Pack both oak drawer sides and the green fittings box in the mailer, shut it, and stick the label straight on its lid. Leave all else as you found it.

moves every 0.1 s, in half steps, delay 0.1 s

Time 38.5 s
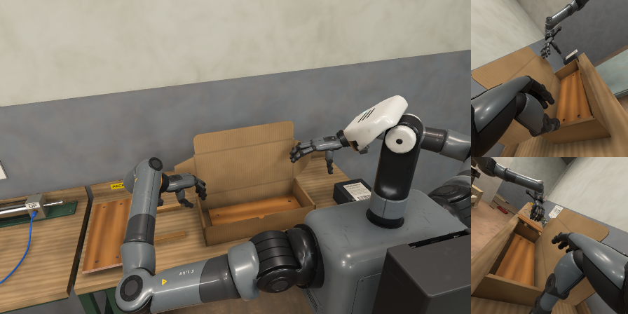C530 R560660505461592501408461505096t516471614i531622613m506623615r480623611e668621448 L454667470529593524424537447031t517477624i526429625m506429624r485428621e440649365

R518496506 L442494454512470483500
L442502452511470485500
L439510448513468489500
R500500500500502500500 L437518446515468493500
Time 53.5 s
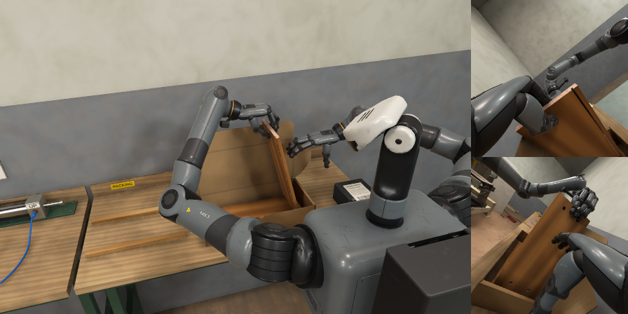C530 R554654505458590494410457490096t516471614i531622613m506623615r480623611e663624453 L523622499553584507417554487007t517471623i524448625m506448624r487449620e455631419

R474492496500486504500 L471524491501500494500
R475496494500486504500 L455528486503500490500
R471502493500488502500 L441536484503498486500
R466514495500492502500e476506516 L431546483504498484500e476536456
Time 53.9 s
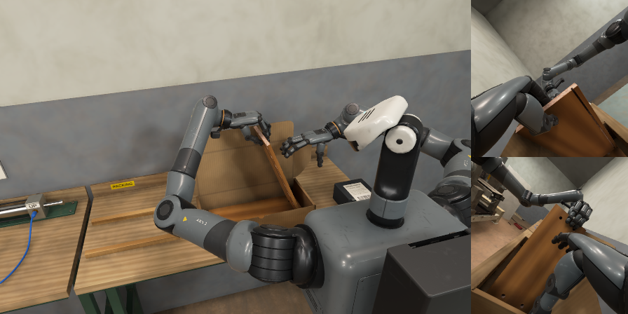C530 R549653503456589489413455480096t516471614i531622613m506623615r480623611e657627458 L515627496558581509420558487007t517471623i524448625m506448624r487449619e452636415

R464528495 L425548483504498482500e478534454
R465538491 L426552481504498482500e482536454
R463542488 L427556481506496482500
R463542490 L433560482506496482500t505469488i498521489r500504498
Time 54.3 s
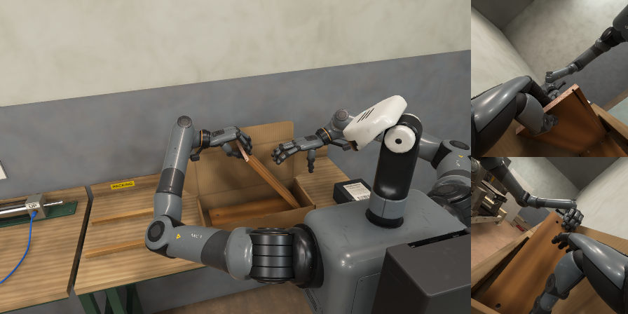C530 R542659502456589488414454478096t516471614i531622613m506623615r480623611e652630461 L501636493567574512428568487006t516471623i524449625m506448623r487450619e447644404

R463540490 L437566484504498484500
R469542493 L441570486504498484500
R475540494 L445572487506496482500
R480536494 L449576487506496482500e517548486
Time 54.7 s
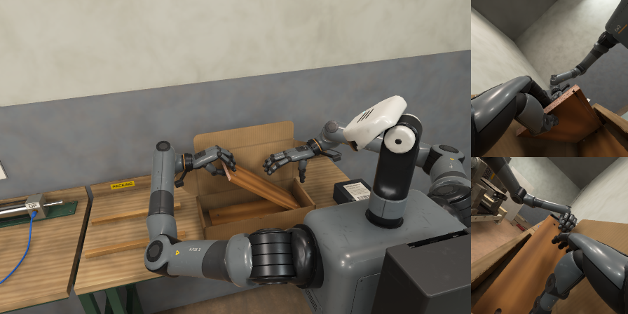C530 R534668500456589488414454478096t516471614i531622613m506623615r480623611e647634463 L487650490575564517437577488006t517472623i524449624m506448623r487450619e447653397

R484536494 L455578488504498484500e522546496
R490538497 L461578488504498484500e520536502
R496538500 L467572491505498486500t505468487r500502499
R500536500 L476556494505500490500
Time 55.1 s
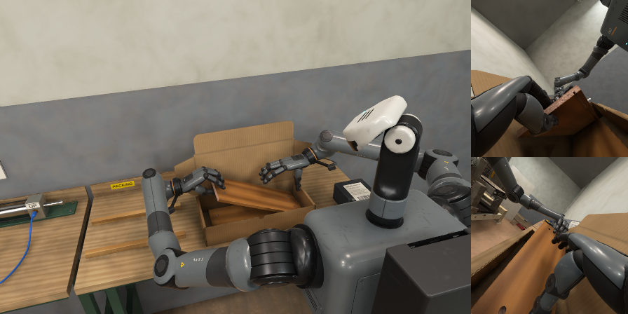C530 R530677499456589488414454479096t516471614i531622613m506623615r480623611e645638463 L476668487583551522450586490007t517472623i524450624m506448623r487450619e451663395

R502536500e496512500 L488536497503500494500
R502534500 L496516500500500498500
R502530500
R502528498
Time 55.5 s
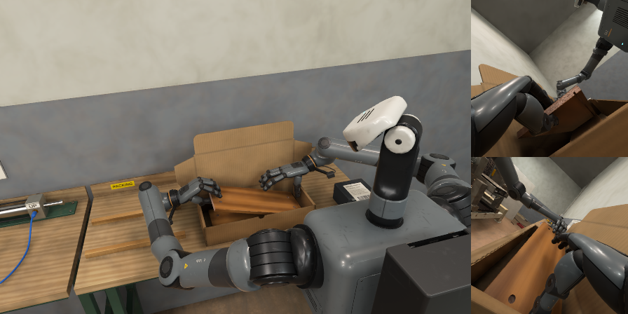C530 R530685499456589488414454478096t516471614i531622613m506623615r480623611e644641463 L473675486586546523455589491007t517472623i524449624m506448623r487450619e454666397

R502524498
R500520500 L500498498500500504500
R500518500
R500514500
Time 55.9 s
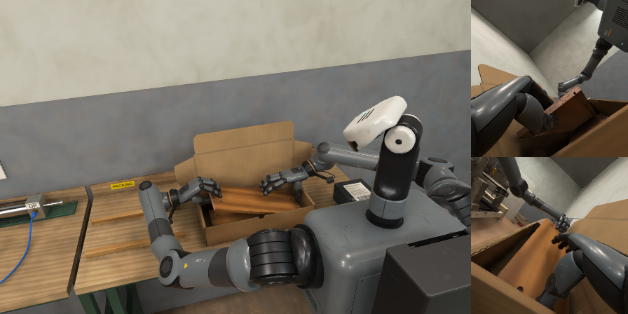C530 R530690499456589488414454478096t516471614i531622613m506623615r480623611e643645462 L473675486585547523454588491007t517472623i524449624m506448623r487450619e454665397

R500508500
R500506498
hold
Lr500501500
